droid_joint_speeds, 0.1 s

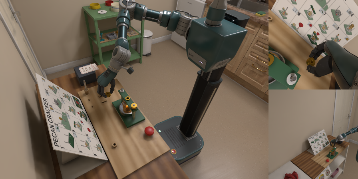R joints 103 43 -118 109 -125 52 -108, 573 -90 105, 1 0 -100, 98 20 1, 23, tips 15 28 124, 24 66 125, 7 65 125, -10 40 59, -21 39 54. Torso joints 719. Base. Camera 728 528 746, -32 -64 -70, -90 44 2

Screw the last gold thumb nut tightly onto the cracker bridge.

[0.28, 0.21, 0.03, 0.27, 0.48, -0.25, -0.85, 0.91, 0.000, 0.000, 0.000, 0.000, 0.000, 0.000, 0.000, 0.000, 0.000, 0.001, 0.005, -0.010, -0.002, 0.007, -0.010, 0.000, 0.000, 0.000, 0.00]
